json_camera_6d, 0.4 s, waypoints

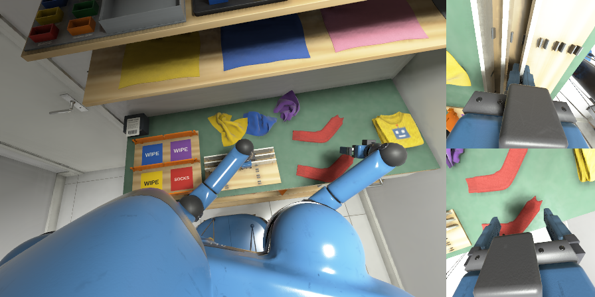R 559 8 866, 13 -5 99, 99 2 -13, 94. L 113 82 1046, 11 38 92, 11 91 -39, 10. Base. Camera 1044, -11 -38 -92
{"right": {"position": [0.559, 0.008, 0.866], "rotation": [0.016, -0.998, -0.053, 0.991, 0.023, -0.129], "gripper": 0.094}, "left": {"position": [0.113, 0.082, 1.046], "rotation": [0.988, -0.145, -0.061, 0.110, 0.915, -0.389], "gripper": 0.010}, "base": [0.000, 0.000, 0.000]}

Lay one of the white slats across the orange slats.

{"right": {"position": [0.560, 0.008, 0.866], "rotation": [0.016, -0.998, -0.053, 0.991, 0.023, -0.129], "gripper": 0.094}, "left": {"position": [0.102, 0.059, 0.992], "rotation": [0.987, -0.146, -0.063, 0.110, 0.915, -0.389], "gripper": 0.000}, "base": [0.000, 0.000, 0.000]}
